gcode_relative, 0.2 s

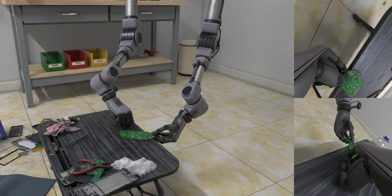R 420 -107 268, 2 3 -100, 25 97 3, 0, tips 16 37 108, 21 54 109, 5 45 63, -12 42 56, -28 40 51. L 452 51 273, 51 -86 -4, -14 -13 98, 0, tips 15 -39 124, 21 -55 126, 5 -52 125, -11 -49 122, -28 -49 109. Base. Camera 1411 348 795, -89 -31 -34, -33 94 1

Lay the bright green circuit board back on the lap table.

T1 M100 (thumb) -0.3 -1.1 0.0
T1 M100 (index) 0.0 1.3 0.1
T2 G91 G1 X0.0 Y0.0 Z0.0 A0.0 B0.0 C0.0 S0.4
T2 M100 (thumb) 0.0 1.1 -0.3
T2 M100 (index) 0.1 -1.3 0.3
T2 M100 (middle) 0.0 -1.4 0.3
T2 M100 (ring) -0.1 -1.6 0.2
T2 M100 (little) -0.1 -1.3 0.0
